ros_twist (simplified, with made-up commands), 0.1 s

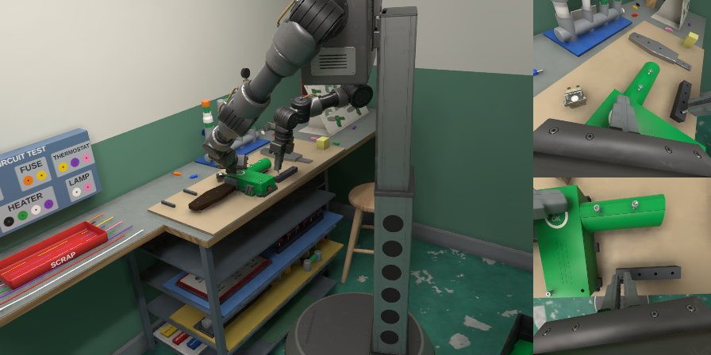R 323 -215 74, 24 -5 -97, -24 -97 -1, 8. L 468 -184 79, 2 -80 -60, -100 -2 -1, 0. Base. Camera -134 1411 797, 27 -87 -41, -96 -26 -8

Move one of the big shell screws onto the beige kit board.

right_twist: {linear: {x: 0.000, y: -0.003, z: -0.015}, angular: {x: 0.00, y: 0.00, z: 0.00}}
right_gripper: {position: 0.000}
left_twist: {linear: {x: 0.000, y: 0.000, z: 0.000}, angular: {x: 0.00, y: 0.00, z: 0.00}}
left_gripper: {position: 0.000}
cmd_vel: {linear: {x: 0.000, y: 0.000}, angular: {z: 0.00}}
